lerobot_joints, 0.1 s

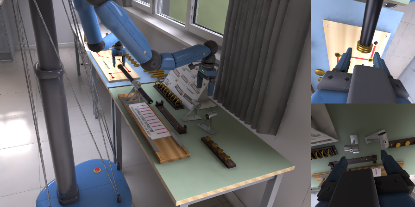R joints -2 31 71 0 -102 2, 618 -192 204, 0 0 -100, 0 -100 0, 94. L joints 50 14 81 0 -95 -141, 364 555 110, 0 -1 -100, -100 1 0, 60. Torso joints 763. Base. Camera -132 -1263 781, 36 81 -46, 92 -38 4
{"right_j1.pos": -2.5, "right_j2.pos": 31.3, "right_j3.pos": 70.9, "right_j4.pos": 0.0, "right_j5.pos": -102.2, "right_j6.pos": 2.5, "right_grip.pos": 100, "left_j1.pos": 50.3, "left_j2.pos": 14.1, "left_j3.pos": 80.5, "left_j4.pos": 0.4, "left_j5.pos": -95.2, "left_j6.pos": -140.6, "left_grip.pos": 64, "t1.pos": 763.4, "forward.pos": 0.0, "left.pos": 0.0, "turn_left.pos": 0.0}

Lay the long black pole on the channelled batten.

{"right_j1.pos": -2.4, "right_j2.pos": 31.3, "right_j3.pos": 70.9, "right_j4.pos": 0.0, "right_j5.pos": -102.3, "right_j6.pos": 2.4, "right_grip.pos": 100, "left_j1.pos": 50.7, "left_j2.pos": 14.8, "left_j3.pos": 79.7, "left_j4.pos": 0.2, "left_j5.pos": -94.8, "left_j6.pos": -141.0, "left_grip.pos": 64, "t1.pos": 763.4, "forward.pos": 0.0, "left.pos": 0.1, "turn_left.pos": 0.0}
